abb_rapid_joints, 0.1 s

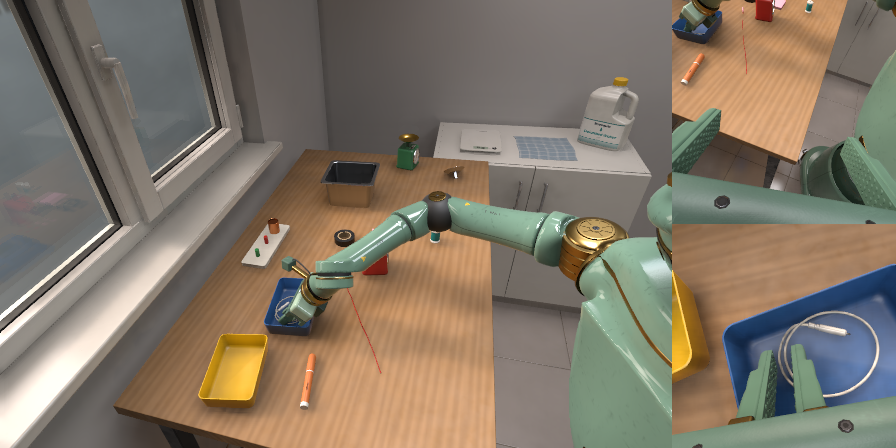R joints 94 50 -89 83 -151 75 45, 696 -379 877, 58 -23 -78, -37 -93 0, 15. L joints 81 49 -35 116 -88 97 -61, 424 116 1113, -9 -82 -57, -99 15 -6, 110. Torso joints 231. Camera 594 315 1625, -4 -81 -58, -99 9 -6
T_ROB_R: MoveAbsJ [94.2,50.3,-89.4,83.3,-150.9,74.6,44.7], vmax, fine, tool0;
T_ROB_R: g_MoveTo 15.0;
T_ROB_L: MoveAbsJ [80.6,48.8,-35.5,116.1,-88.3,97.5,-60.6], vmax, fine, tool0;
T_ROB_L: g_MoveTo 110.0;
Set_torso [230.8];

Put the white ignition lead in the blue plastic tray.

T_ROB_R: MoveAbsJ [97.0,51.2,-89.2,85.3,-150.1,77.9,42.6], vmax, fine, tool0;
T_ROB_R: g_MoveTo 23.0;
